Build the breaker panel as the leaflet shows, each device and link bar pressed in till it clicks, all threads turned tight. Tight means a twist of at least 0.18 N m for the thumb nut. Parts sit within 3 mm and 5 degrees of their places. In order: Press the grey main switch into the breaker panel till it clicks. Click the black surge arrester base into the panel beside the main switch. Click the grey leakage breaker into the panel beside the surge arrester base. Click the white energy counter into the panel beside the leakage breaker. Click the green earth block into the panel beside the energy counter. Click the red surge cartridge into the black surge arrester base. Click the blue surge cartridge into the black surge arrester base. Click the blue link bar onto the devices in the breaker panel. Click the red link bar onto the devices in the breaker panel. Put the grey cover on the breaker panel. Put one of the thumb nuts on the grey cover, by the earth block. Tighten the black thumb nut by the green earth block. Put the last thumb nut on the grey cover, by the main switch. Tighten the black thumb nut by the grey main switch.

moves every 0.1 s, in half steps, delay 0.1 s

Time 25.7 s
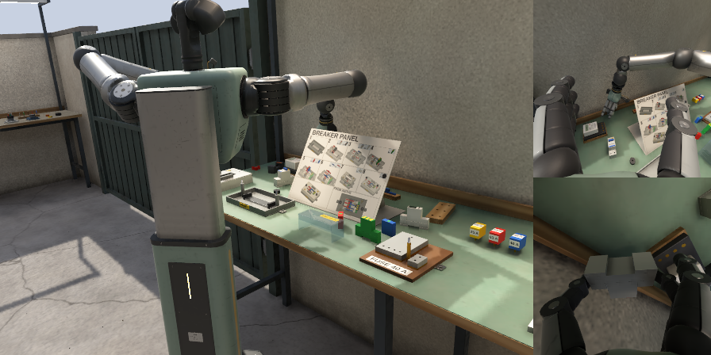C517 R560622725503596526401501510084t500448645i523578645m500549647r477589640e573542636 L475540689598507520519505402126t500576645i523426647m500426647r477426647e334507666

R467474517498466498500
R464492519500462498500
R465496517500462498500
R463496515500462498500
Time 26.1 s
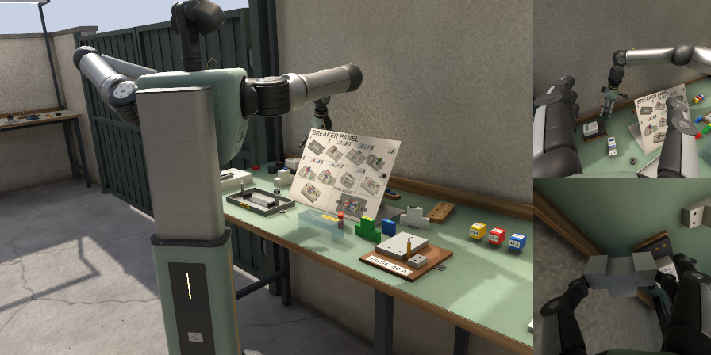C517 R553617729498597525401502485084t500448645i523578645m500549647r477589640e570537639 L475541689598507520519505402126t500576645i523426647m500426647r477426647e334508666

R463494515500462498500
R459492514502462498500
R455492512502462500500
R444488503500462500500
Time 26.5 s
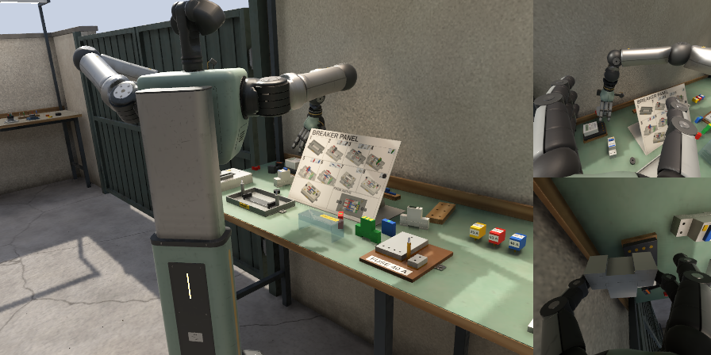C517 R544616733492597524410504457084t500448645i523578645m500549647r477589640e566536643 L475541689598507520519505402126t500576645i523426647m500426647r477426647e334508666

R432482498500462500500
R419480491500462502500
R415480487500464502500
R415484487500462502500
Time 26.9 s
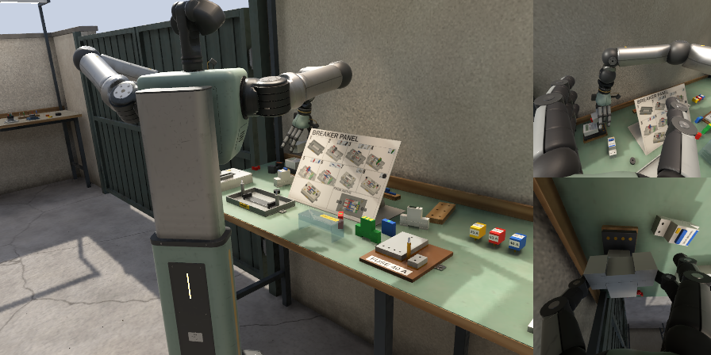C517 R531614733486597522423503436084t500448645i523578645m500549647r477589640e562534647 L475541689598507520519505402126t500576645i523426647m500426647r477426647e334508666

R423492491500462502500
R429502494498462504500e464492529
R433508496498462504500
R438510497498464502500
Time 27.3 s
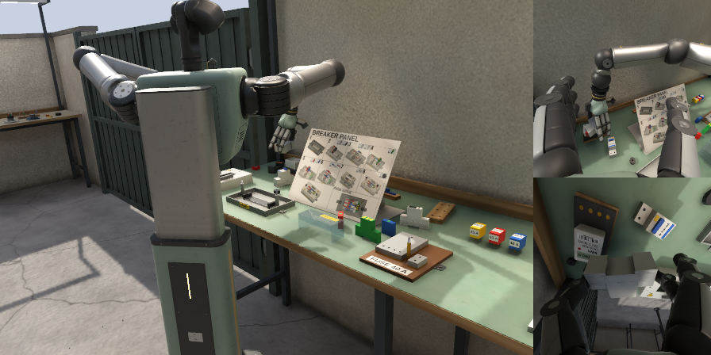C517 R512613731478596515448502414084t500448645i523578645m500549647r477589640e557533651 L475540689598507520519505402126t500576645i523426647m500426647r477426647e334507666

R437514495498464502500
R435524496498462502500
R439538495498464500500
R459562496498476500500
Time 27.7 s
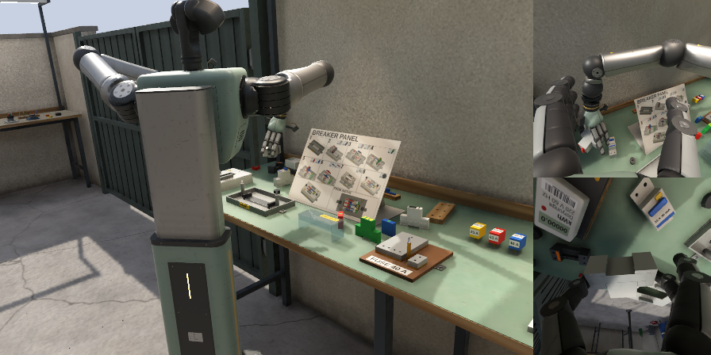C517 R498618730474596507474500403084t500448645i523578645m500549647r477589640e548534658 L475541689598507520519505402126t500576645i523426647m500426647r477426647e334507666

R480578496500488502500
R496570496
R500546498502498500500
R502520496
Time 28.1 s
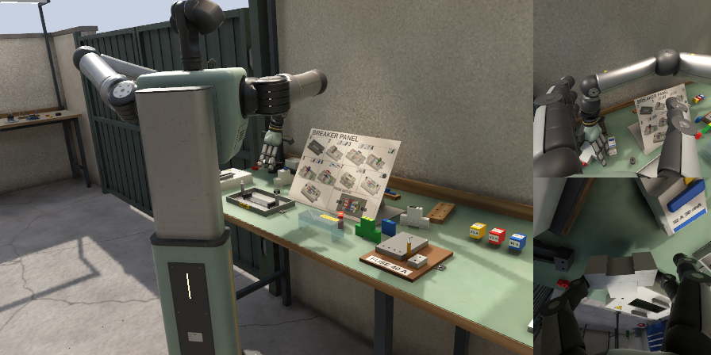C517 R494632730473596504483499402084t500448645i523578645m500549647r477589640e543541661 L475541689598507520519505402126t500576645i523426647m500426647r477426647e334507666

hold
hold
hold
hold
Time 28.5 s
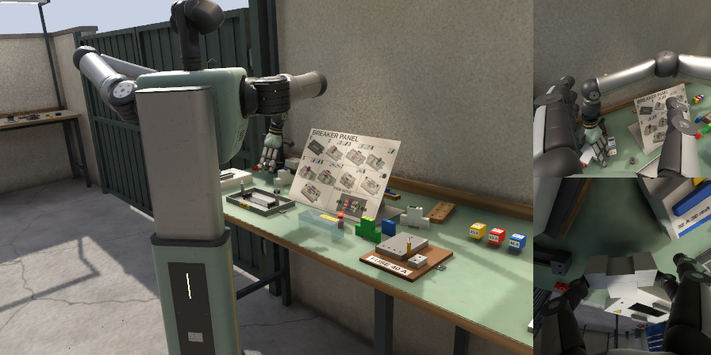C517 R494635730474596504483500401084t500448645i523578645m500549647r477589640e542543662 L475540689598507520519505402126t500576645i523426647m500426647r477426647e334507666

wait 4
R502498498
hold
hold
hold
R500516496500500504500
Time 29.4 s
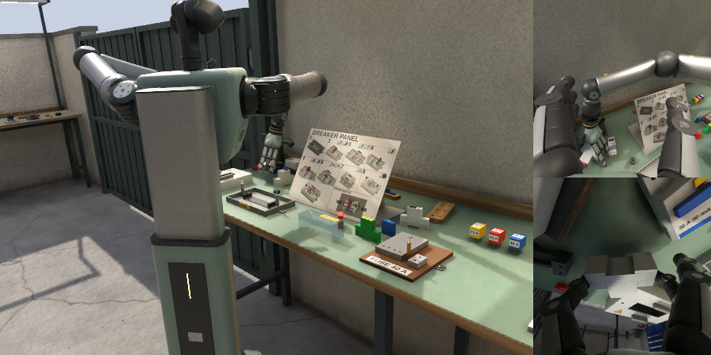C517 R494635730474596504483500401084t500448645i523578645m500549647r477589640e542543662 L475541689598507520519505402126t500576645i523426647m500426647r477426647e334507666

R502536496501500506500
R504546496501500508500
R502542498501500508500
R500532496
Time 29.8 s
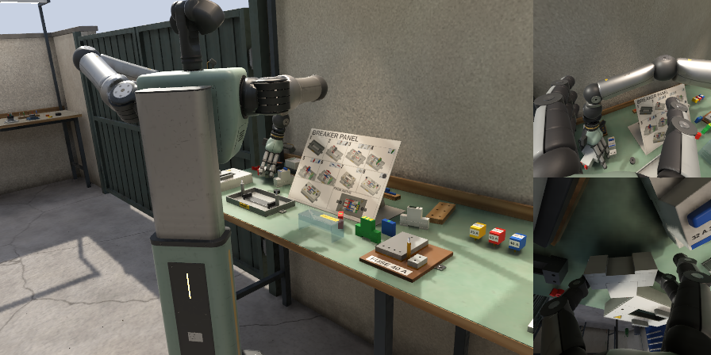C517 R494641730470595504483499401084t500448645i523578645m500549647r477589640e543547661 L475541689598507520519505402126t500576645i523426647m500426647r477426647e334507666

R498518496502500502500
R500512498
R502510498
R502508496
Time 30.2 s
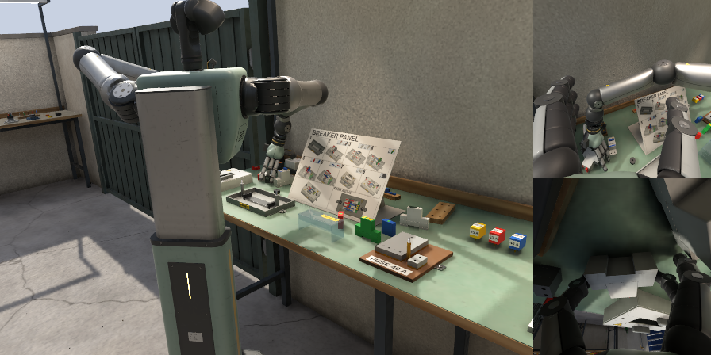C517 R494646730468595505483499401084t500448645i523578645m500549647r477589640e543551661 L475541689598507520519505402126t500576645i523426647m500426647r477426647e334507666

hold
hold
R502504496498502498500t500512500m500481499
R500500498t500499500m500499500
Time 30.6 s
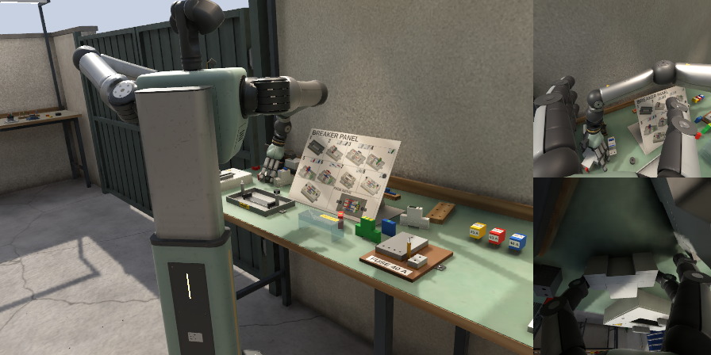C517 R494647730468594506483500401084t500448645i523578645m500549647r477589640e543551661 L475540689598507520519505402126t500576645i523426647m500426647r477426647e334507666

R500500498m500500501
R502498496500498500500t500499500m500500501
R502498496t500499500m500499500
Rm500500499
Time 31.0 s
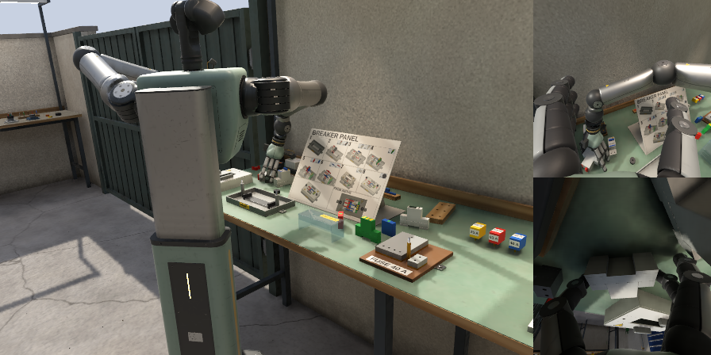C517 R494647731468595505483499401088t500446645i523578645m500552647r477589640e542551661 L475541689598507520519505402126t500576645i523426647m500426647r477426647e334507666

Rt500495501i500502499m500504500r500501499
Rt500490501i500512493m500510500r500507495
Rt500491500i500514492m500509500r500509493
Rt500495500i500513493m500505500r500508494
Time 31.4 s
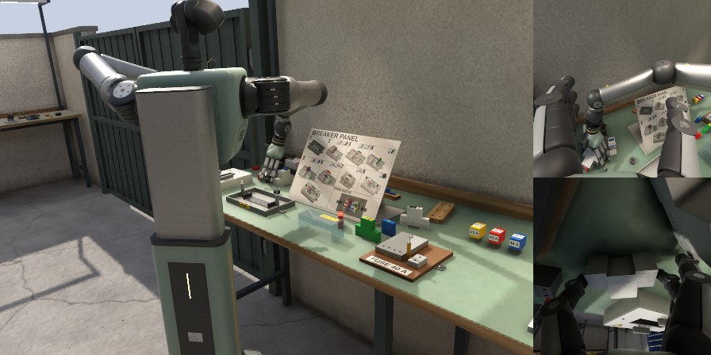C517 R494647731468595505483499401096t500442645i523580644m500555647r477589640e542551661 L475541689598507520519505402126t500576645i523426647m500426647r477426647e334507666

Rt500500499i500516489
Ri500512491r500504497
hold
Rr500509492
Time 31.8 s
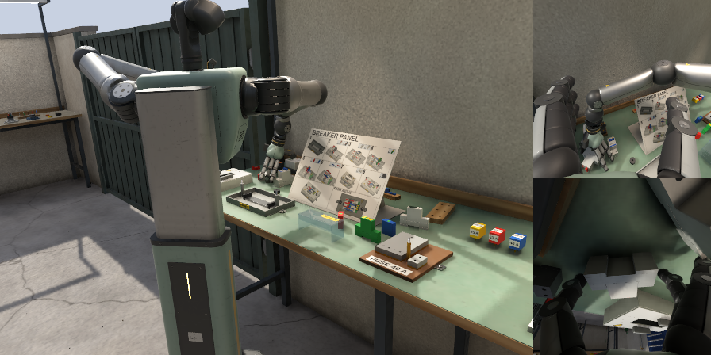C517 R494647731468595505483499401105t500438645i523600632m500560647r477595636e542551661 L475540689598507520519505402126t500576645i523426647m500426647r477426647e334507666

R500492498r500507494
R500470498r500504497
R500444496r500504496
R499422492
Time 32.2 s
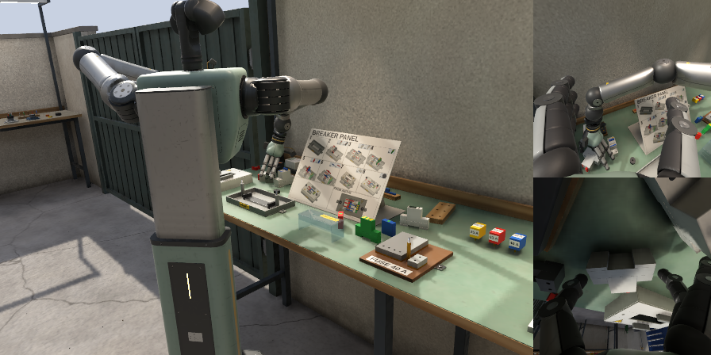C517 R494642731468595505483500401104t500438645i523602630m500560647r477600631e543550661 L475541689598507520519505402126t500576645i523426647m500426647r477426647e334507666

R499410484
R497416460
R492434434e550464470
R489458415e555476461
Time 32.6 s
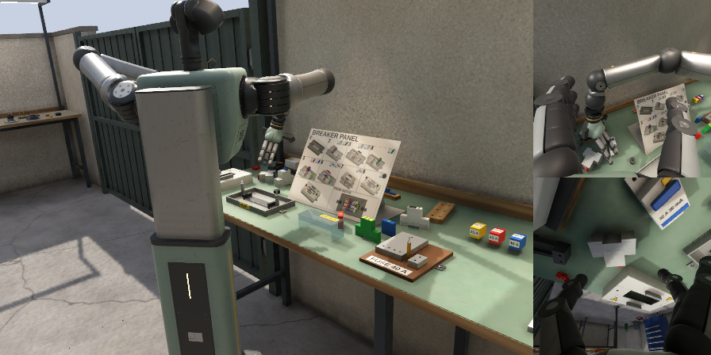C517 R493625725468595505483500401104t500438645i523602629m500560647r477602629e549541658 L475541689598507520519505402126t500576645i523426647m500426647r477426647e334507666

R488474405
R487486401
R485484403
R485488401
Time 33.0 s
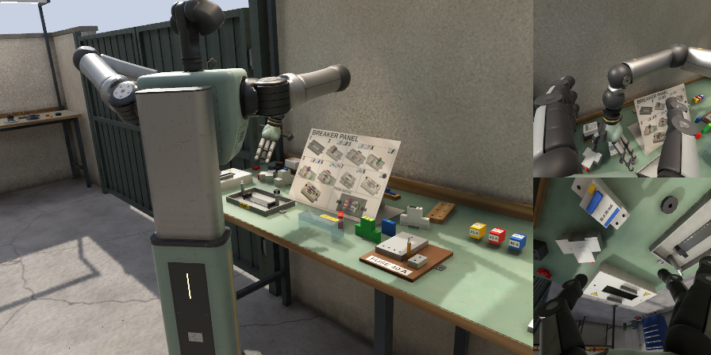C517 R491620705469595505483500401104t500438645i523602629m500560647r477602629e561537648 L475540689598507520519505402126t500576645i523426647m500426647r477426647e334508666

R485488403
R488488405
R489488415
R492490436e514494481
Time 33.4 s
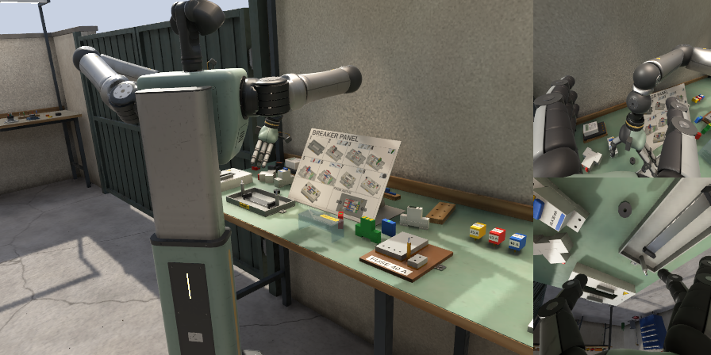C517 R488618684469595505483500401104t500438645i523602629m500560647r477602629e570538639 L475541689598507520519505402126t500576645i523426647m500426647r477426647e334508666

R495494460
R496496480
hold
hold
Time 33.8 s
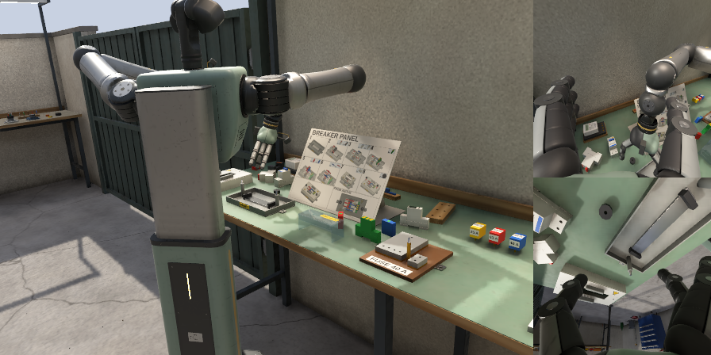C517 R487617677469595505483500401104t500438645i523602629m500560647r477602629e572537636 L475541689598507520519505402126t500576645i523426647m500426647r477426647e334507666

hold
hold
hold
B499502496
B498506486
